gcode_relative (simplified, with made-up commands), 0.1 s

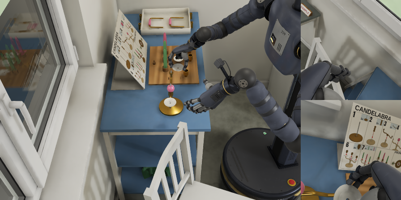R 527 -182 194, 16 20 -97, 78 -63 0, 52, tips 15 12 124, 24 78 125, 6 79 126, -10 41 60, -22 40 54. L 551 218 394, 25 -80 -55, -75 -52 42, 96, tips 15 12 123, 21 -106 124, 4 -106 125, -13 -107 122, -28 -104 102. Base. Camera 843 1122 1332, -9 -69 -72, -98 18 -6

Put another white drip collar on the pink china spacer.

T1 G91 G1 X12.5 Y19.2 Z6.6 A0.3 B-0.2 C1.9 S37.1
